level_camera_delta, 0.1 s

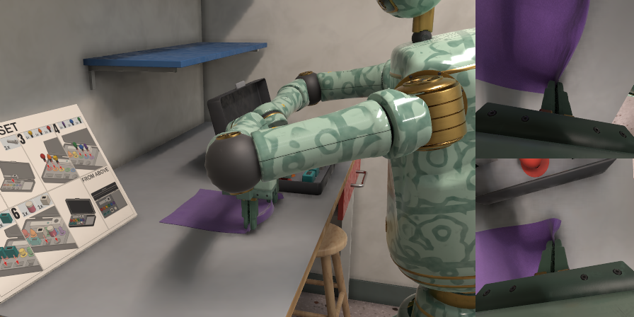R 82 448 1224, 7 97 22, 95 0 -32, 3. L 24 449 1063, 2 99 10, 95 1 -32, 3. Base. Camera 469, 0 27 96, 100 1 0

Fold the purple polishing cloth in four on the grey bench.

R522501490500500500503 L522500490500500500503 B500500500
